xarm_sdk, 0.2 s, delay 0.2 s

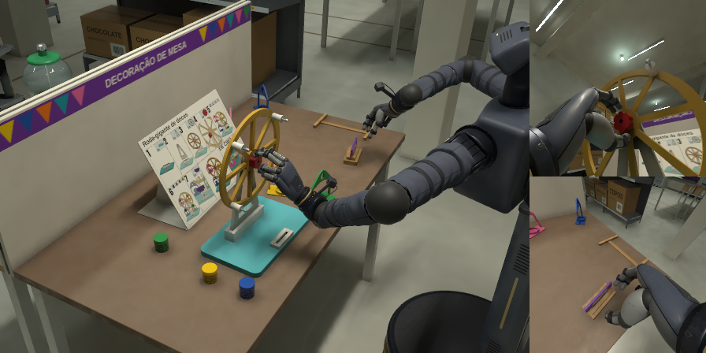R 528 -46 117, 24 40 -89, 73 -67 -11, 50, tips 15 14 124, 24 79 126, 6 79 125, -10 40 66, -21 39 60. L 475 536 257, 97 24 2, 8 -25 -96, 50, tips 15 -14 124, 24 -79 125, 7 -79 125, -10 -40 66, -21 -39 60. Base. Camera -457 1439 1049, 60 -59 -54, -70 -71 0
right.set_servo_cartesian([527.8, -46.3, 117.1, -173.2, -26.8, 44.2])
right.set_gripper_position(442)
right.move_thumb(15.0, 14.1, 124.3)
right.move_index(23.6, 79.1, 125.6)
right.move_middle(6.1, 79.0, 125.1)
right.move_ring(-9.9, 40.2, 66.3)
right.move_little(-21.4, 39.3, 59.8)
left.set_servo_cartesian([474.7, 536.1, 256.8, -89.1, -15.2, -76.6])
left.set_gripper_position(446)
left.move_thumb(15.1, -13.9, 124.2)
left.move_index(24.1, -79.2, 125.2)
left.move_middle(6.5, -79.4, 125.2)
left.move_ring(-9.8, -39.8, 65.8)
left.move_little(-21.0, -39.0, 59.7)
base.move(0.0, 0.0, 0.0)

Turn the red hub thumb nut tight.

right.set_servo_cartesian([527.6, -46.4, 117.2, -173.2, -26.8, 44.2])
right.set_gripper_position(445)
right.move_thumb(14.2, 14.3, 124.3)
right.move_index(23.6, 79.7, 125.6)
right.move_middle(6.0, 79.4, 125.1)
right.move_ring(-9.9, 40.2, 66.4)
right.move_little(-21.0, 39.4, 59.1)
left.set_servo_cartesian([474.7, 535.6, 256.6, -89.0, -27.1, -76.6])
left.set_gripper_position(447)
left.move_index(24.1, -79.4, 125.2)
left.move_ring(-9.8, -39.8, 65.7)
left.move_little(-20.8, -38.9, 59.8)
